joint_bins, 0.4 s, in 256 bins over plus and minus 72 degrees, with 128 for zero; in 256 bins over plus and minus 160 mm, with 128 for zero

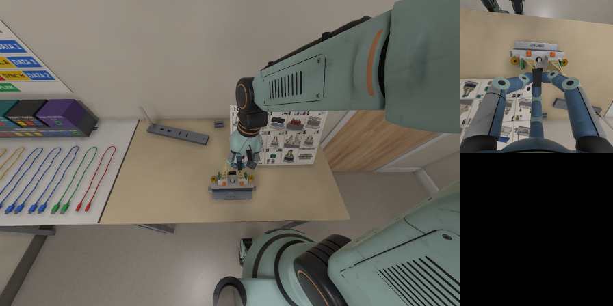R joints -26 2 125 8 54 -44, 287 175 241, -13 10 -99, 43 90 3, 10, tips 0 -13 146, 12 7 147, -10 6 146. Torso joints 318. Base. Head 0 58. Camera 37 209 706, 53 0 -85, 0 -100 0

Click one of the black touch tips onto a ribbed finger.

128 128 128 128 128 128 36 128 114 132 142 138 134 116 135 132 128 128 128 128 128 128
